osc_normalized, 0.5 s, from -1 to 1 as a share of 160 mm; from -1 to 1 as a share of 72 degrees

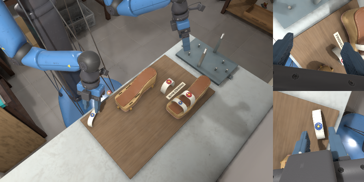R 374 -199 103, 10 -31 -94, -96 -28 -1, 39. L 532 279 191, 34 5 -94, 60 -78 18, 94. Camera 725 -377 809, -30 43 -85, 81 58 1

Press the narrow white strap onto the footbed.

[0.007, -0.023, -0.067, -0.002, 0.007, 0.001, 0.17, 0.000, 0.000, 0.000, 0.000, 0.000, 0.000, -1.00]
